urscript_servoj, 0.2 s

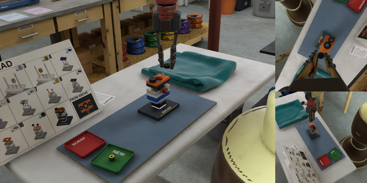R joints 34 24 27 86 0 43 -149, 538 -338 193, 0 0 -100, 91 43 0, 23. Torso joints 247. Camera 4 551 631, 53 -70 -47, -81 -58 -6
servoj([0.5923, 0.4272, 0.4733, 1.4935, 0.0055, 0.7419, -2.6065])
rq_move(211)
set_torso([0.247])

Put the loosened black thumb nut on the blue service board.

servoj([0.6528, 0.4294, 0.4861, 1.5012, 0.0096, 0.7178, -2.1915])
rq_move(222)
